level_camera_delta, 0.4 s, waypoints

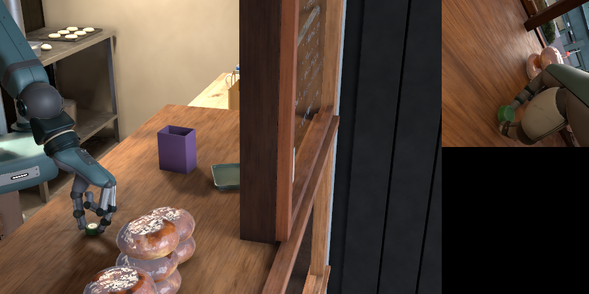R -241 525 892, -10 95 -31, 95 0 -33, 10, tips 14 30 124, 15 66 125, 7 44 66. Camera 544, -1 39 92, 100 2 0

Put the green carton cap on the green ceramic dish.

R559477546500484500490t501505498i501493499m500501498
